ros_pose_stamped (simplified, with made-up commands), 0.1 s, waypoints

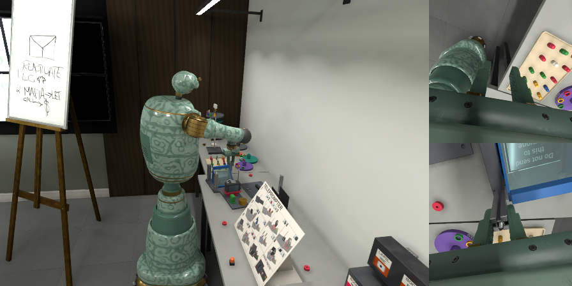R 449 8 118, 0 0 -100, -99 17 0, 22. L 334 357 197, -1 0 -100, 98 -18 -1, 32. Base. Camera -553 -1434 919, 48 81 -35, 87 -50 4
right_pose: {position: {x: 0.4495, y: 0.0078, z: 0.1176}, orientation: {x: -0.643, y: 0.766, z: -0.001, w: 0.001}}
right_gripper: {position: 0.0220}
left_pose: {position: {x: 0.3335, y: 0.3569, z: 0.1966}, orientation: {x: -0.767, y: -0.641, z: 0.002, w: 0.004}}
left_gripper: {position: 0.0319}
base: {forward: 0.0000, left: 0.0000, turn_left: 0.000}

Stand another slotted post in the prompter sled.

right_pose: {position: {x: 0.4493, y: 0.0074, z: 0.1151}, orientation: {x: -0.645, y: 0.764, z: -0.001, w: -0.002}}
right_gripper: {position: 0.0000}
left_pose: {position: {x: 0.3330, y: 0.3567, z: 0.1960}, orientation: {x: -0.767, y: -0.641, z: 0.001, w: 0.000}}
base: {forward: 0.0002, left: 0.0005, turn_left: 0.000}
